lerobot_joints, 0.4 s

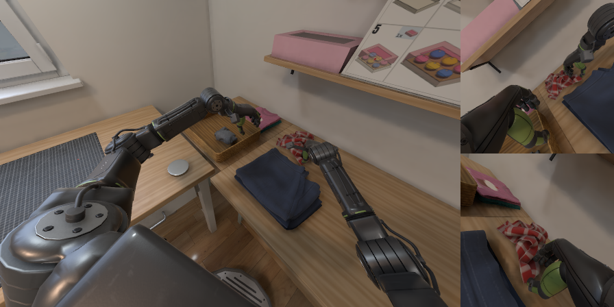R joints 53 3 -46 60 8 -58 39, 689 -29 903, 22 2 -97, 97 8 22, 36, tips 15 22 124, 21 73 125, 4 73 125, -12 75 122, -28 77 109. L joints 57 50 -46 94 68 -54 2, 603 224 1036, 24 -14 -96, -82 50 -28, 55, tips 15 -12 124, 21 -82 126, 4 -82 125, -12 -82 122, -28 -84 109. Torso joints 461. Base. Head 29 46. Camera 95 41 1431, 61 33 -72, 48 -88 0
{"right_j1.pos": 53.2, "right_j2.pos": 3.4, "right_j3.pos": -46.3, "right_j4.pos": 60.2, "right_j5.pos": 8.5, "right_j6.pos": -57.6, "right_j7.pos": 38.8, "right_grip.pos": 37, "right_thumb_x.pos": 15.2, "right_thumb_y.pos": 22.3, "right_thumb_z.pos": 123.6, "right_index_x.pos": 21.2, "right_index_y.pos": 72.6, "right_index_z.pos": 124.7, "right_middle_x.pos": 3.8, "right_middle_y.pos": 73.2, "right_middle_z.pos": 124.9, "right_ring_x.pos": -12.4, "right_ring_y.pos": 75.1, "right_ring_z.pos": 121.8, "right_little_x.pos": -27.9, "right_little_y.pos": 76.8, "right_little_z.pos": 109.0, "left_j1.pos": 57.1, "left_j2.pos": 49.9, "left_j3.pos": -46.4, "left_j4.pos": 94.2, "left_j5.pos": 67.6, "left_j6.pos": -54.3, "left_j7.pos": 2.1, "left_grip.pos": 57, "left_thumb_x.pos": 15.0, "left_thumb_y.pos": -12.1, "left_thumb_z.pos": 124.2, "left_index_x.pos": 20.8, "left_index_y.pos": -81.6, "left_index_z.pos": 125.6, "left_middle_x.pos": 4.0, "left_middle_y.pos": -81.8, "left_middle_z.pos": 125.1, "left_ring_x.pos": -12.3, "left_ring_y.pos": -81.8, "left_ring_z.pos": 121.6, "left_little_x.pos": -27.5, "left_little_y.pos": -84.0, "left_little_z.pos": 109.2, "t1.pos": 461.4, "forward.pos": 0.0, "left.pos": 0.0, "turn_left.pos": 0.0, "pan.pos": 28.7, "tilt.pos": 45.8}

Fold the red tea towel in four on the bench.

{"right_j1.pos": 51.7, "right_j2.pos": 2.7, "right_j3.pos": -46.6, "right_j4.pos": 57.4, "right_j5.pos": 6.4, "right_j6.pos": -54.0, "right_j7.pos": 40.3, "right_grip.pos": 42, "right_thumb_x.pos": 15.4, "right_thumb_y.pos": 19.3, "right_thumb_z.pos": 123.9, "right_index_x.pos": 21.2, "right_index_y.pos": 74.4, "right_index_z.pos": 125.0, "right_middle_x.pos": 3.8, "right_middle_y.pos": 74.6, "right_middle_z.pos": 125.1, "right_ring_x.pos": -12.4, "right_ring_y.pos": 75.2, "right_ring_z.pos": 121.8, "right_little_x.pos": -27.8, "right_little_y.pos": 76.7, "right_little_z.pos": 109.0, "left_j1.pos": 57.1, "left_j2.pos": 49.9, "left_j3.pos": -46.4, "left_j4.pos": 94.1, "left_j5.pos": 67.6, "left_j6.pos": -54.3, "left_j7.pos": 2.1, "left_grip.pos": 57, "left_thumb_x.pos": 14.8, "left_thumb_y.pos": -11.5, "left_thumb_z.pos": 123.7, "left_index_x.pos": 20.8, "left_index_y.pos": -81.5, "left_index_z.pos": 124.8, "left_middle_x.pos": 4.2, "left_middle_y.pos": -82.6, "left_middle_z.pos": 124.6, "left_ring_x.pos": -12.2, "left_ring_y.pos": -81.9, "left_ring_z.pos": 121.5, "left_little_x.pos": -27.4, "left_little_y.pos": -83.4, "left_little_z.pos": 109.0, "t1.pos": 461.4, "forward.pos": -0.3, "left.pos": 0.0, "turn_left.pos": 0.0, "pan.pos": 28.7, "tilt.pos": 45.8}
